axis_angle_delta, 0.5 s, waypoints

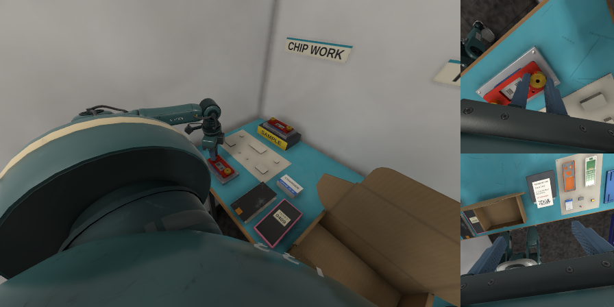R 372 -256 406, 0 0 -100, 0 -100 0, 110. L 315 474 47, 0 0 -100, 76 65 0, 25. Base. Head 52 44. Camera 81 64 501, 45 57 -69, 79 -62 0

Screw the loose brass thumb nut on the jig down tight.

right position: 0.0 0.0 0.0
left position: -0.2 0.2 -0.1; rotation: 0.00 0.01 -1.00 63.2; gripper: 2.2
base: 0.0 0.0 0.0
head: -0.1 0.0
